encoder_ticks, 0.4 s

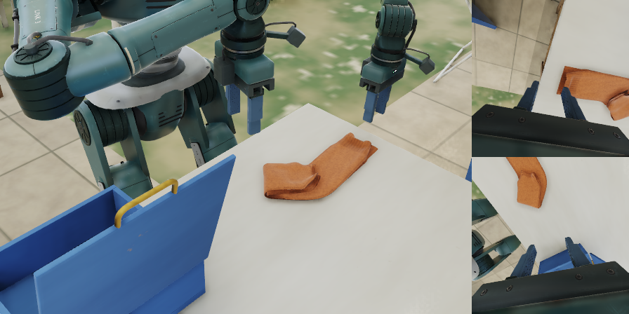R joints 85 30 -78 115 -90 100 5, 376 -73 236, 1 1 -100, 98 -18 0, 57. L joints 94 77 -121 119 80 -61 54, 348 328 67, 2 -9 -100, 19 -98 10, 45. Torso joints 431. Base. Camera 996 -594 768, -62 50 -61, 63 78 0
3020,2390,1163,3356,1028,3185,2104,57,3114,2919,671,3404,2960,1351,2667,45,431,0,0,2048

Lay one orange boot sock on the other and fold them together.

3093,2471,1148,3389,1100,3179,2198,57,3079,2816,668,3402,2922,1384,2782,45,427,0,0,2048
